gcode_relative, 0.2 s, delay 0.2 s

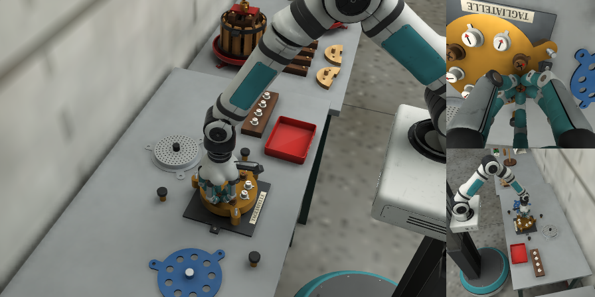R 535 145 81, 0 0 -100, 67 75 0, 11, tips 0 -14 146, 13 -5 145, 8 11 146, -8 11 146, -13 -4 146. Base. Camera 230 870 1010, 27 -67 -69, -92 -39 2

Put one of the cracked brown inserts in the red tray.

G91 G1 X-2.8 Y-8.1 Z25.0 A0.0 B0.0 C0.0 S0.0
